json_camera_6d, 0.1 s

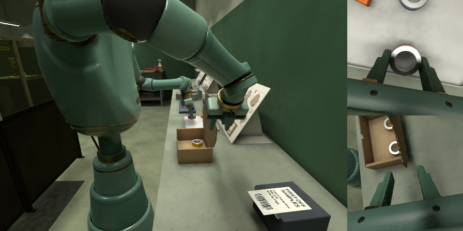R 153 36 626, -1 59 81, 100 0 1, 40. L 112 2 1179, 24 92 31, 0 32 -95, 48. Base. Camera 419, -3 -95 -31
{"right": {"position": [0.153, 0.036, 0.626], "rotation": [-0.003, -0.809, 0.588, 1.000, 0.004, 0.010], "gripper": 0.040}, "left": {"position": [0.112, 0.002, 1.179], "rotation": [0.970, -0.233, -0.074, 0.004, 0.319, -0.948], "gripper": 0.048}, "base": [0.000, 0.000, 0.000]}

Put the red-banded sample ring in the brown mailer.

{"right": {"position": [0.153, 0.037, 0.626], "rotation": [-0.002, -0.810, 0.587, 1.000, 0.003, 0.007], "gripper": 0.040}, "left": {"position": [0.105, -0.012, 1.124], "rotation": [0.970, -0.230, -0.075, 0.003, 0.319, -0.948], "gripper": 0.038}, "base": [0.000, 0.000, 0.000]}
